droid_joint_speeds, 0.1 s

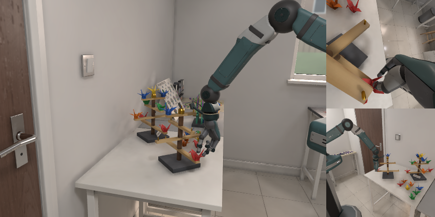R joints -35 53 93 40 118, 480 324 108, -14 55 -82, 5 -83 -56, 7, tips 15 31 124, 16 62 126, 6 43 74. Torso joints 715. Base. Camera -357 780 506, 92 -31 -23, -32 -95 3

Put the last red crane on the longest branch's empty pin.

[0.06, -0.14, 0.10, 0.04, 0.03, 0.93, 0.000, 0.000, 0.000, 0.000, 0.000, 0.000, 0.000, 0.000, 0.000, 0.000, 0.000, 0.000, 0.00]
